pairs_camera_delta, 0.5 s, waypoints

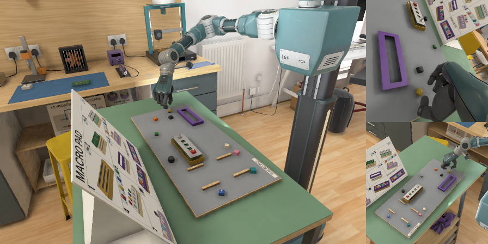R -67 -68 1081, 5 87 49, -26 49 -83, 15, tips 17 26 107, 17 68 108, 6 43 74, -10 40 66, -22 39 59. Base. Camera 501, -6 -87 -49

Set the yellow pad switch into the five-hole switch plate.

position x=+4 y=+25 z=+12 grip=-1 thumb thumb_x=+0 thumb_y=+0 thumb_z=+0 index index_x=-1 index_y=+0 index_z=+0 middle middle_x=+0 middle_y=+0 middle_z=-1 ring ring_x=+0 ring_y=+0 ring_z=+0 little little_x=+0 little_y=+0 little_z=+0 | base forward=+0 left=+0 turn_left=+0.0
